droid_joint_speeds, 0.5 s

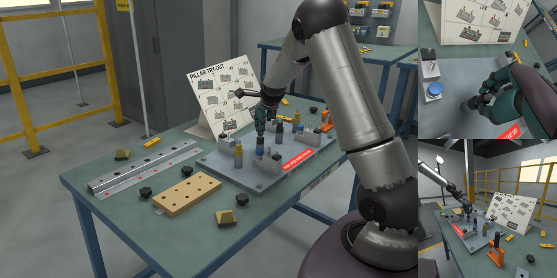R joints 12 35 -22 94 7 17 12, 573 -291 99, 2 0 -100, 72 -70 2, 13, tips 14 32 124, 24 60 125, 6 60 125, -10 43 56, -22 41 51. Torso joints 685. Base. Camera -62 555 591, 65 -61 -45, -70 -72 -4

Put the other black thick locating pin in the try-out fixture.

[0.01, 0.04, 0.02, 0.01, 0.01, -0.05, 0.00, 1.00, 0.003, 0.001, 0.002, 0.000, -0.003, 0.000, 0.000, 0.000, 0.000, 0.000, 0.000, 0.000, 0.000, 0.000, 0.000, 0.000, 0.000, 0.000, 0.000]
